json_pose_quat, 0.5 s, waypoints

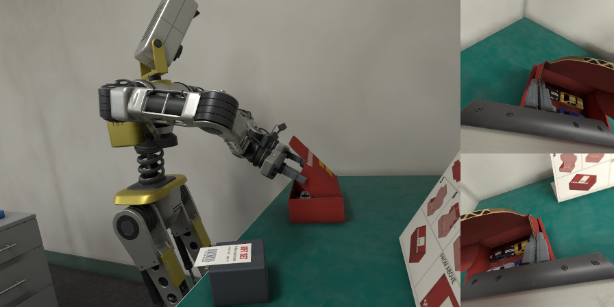R 487 -13 135, 85 -2 -53, -8 -99 -9, 2. L 482 200 136, 84 6 -53, 13 -99 8, 2. Base. Camera 565 -888 379, -31 94 -16, 95 30 -13
{"right": {"position": [0.487, -0.013, 0.135], "rotation": [0.019, -0.874, 0.057, -0.483], "gripper": 0.002}, "left": {"position": [0.482, 0.200, 0.136], "rotation": [0.006, 0.873, 0.075, 0.483], "gripper": 0.002}, "base": [0.000, 0.000, 0.000]}

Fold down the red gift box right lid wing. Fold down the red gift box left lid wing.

{"right": {"position": [0.471, -0.014, 0.097], "rotation": [0.027, -0.785, 0.043, -0.617], "gripper": 0.003}, "left": {"position": [0.467, 0.201, 0.097], "rotation": [0.010, 0.786, 0.056, 0.616], "gripper": 0.003}}
